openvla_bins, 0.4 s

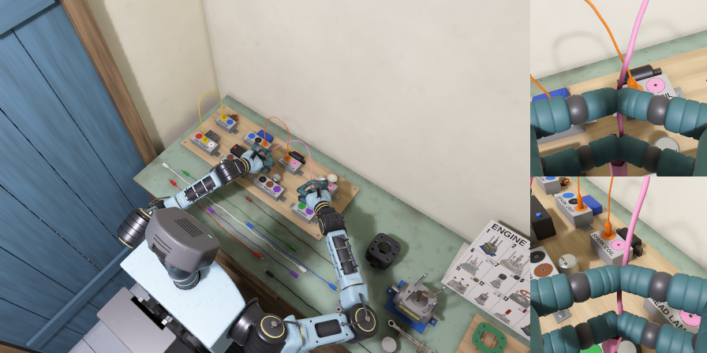R 160 28 1434, -22 -55 80, 96 -27 8, 0, tips 19 -4 109, 19 6 109, -19 4 110, -19 -5 110. L 13 -82 1507, 63 -31 71, 63 74 -24, 0, tips 19 4 110, 19 -6 110, -19 -4 110, -19 5 110. Base. Camera 1408, -3 -53 -85

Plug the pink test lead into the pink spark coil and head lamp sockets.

170 104 149 152 167 200 1 128 128 128 128 128 128 128 128 128 128 128 128 175 112 142 134 144 78 0 128 128 128 128 128 128 128 128 128 128 128 128 128 128 128
